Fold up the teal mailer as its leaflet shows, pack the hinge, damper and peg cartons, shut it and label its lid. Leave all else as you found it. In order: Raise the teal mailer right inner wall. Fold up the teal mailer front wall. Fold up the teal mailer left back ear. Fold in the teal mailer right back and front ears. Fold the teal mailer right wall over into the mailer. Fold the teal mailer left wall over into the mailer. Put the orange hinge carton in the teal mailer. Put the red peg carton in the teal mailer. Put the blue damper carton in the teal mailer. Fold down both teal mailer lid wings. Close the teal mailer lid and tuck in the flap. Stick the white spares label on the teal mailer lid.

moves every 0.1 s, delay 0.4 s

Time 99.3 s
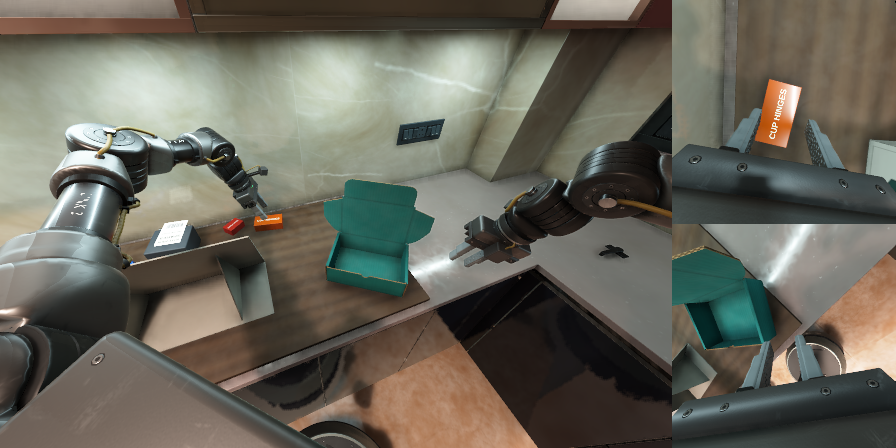C542 R571607339471593524591534477030e629533275 L428629412533594513521507402058e397544341 E522542

hold
R500500498 L500500499
hold
L499499498
hold
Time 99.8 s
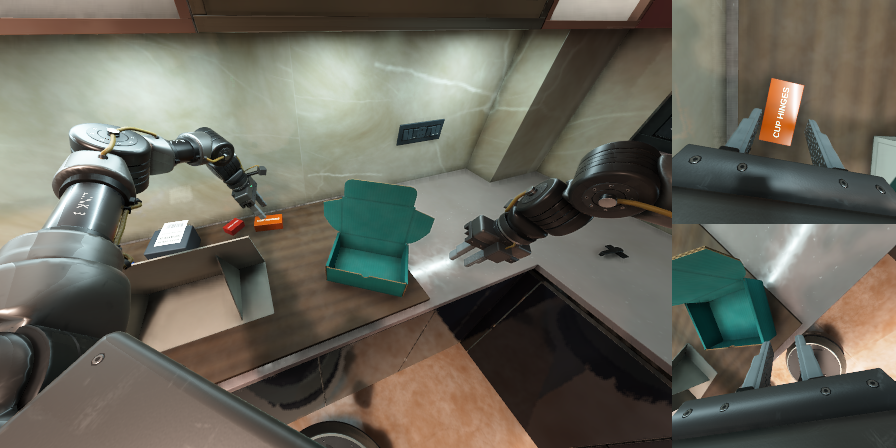C542 R571607339471593524591534477030e629534275 L427630412533594514520507402058e397544341 E522542

L500500500
hold
L501503501500500500517
L502514502
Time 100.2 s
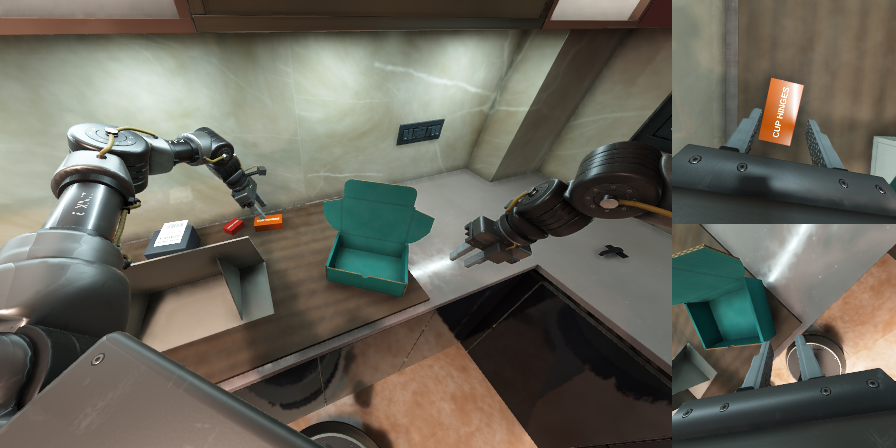C542 R571607339471593524591534477030e629534275 L427629411532594514520507402058e396544341 E522542

L503525504
L504532504
L505532504
L504527502
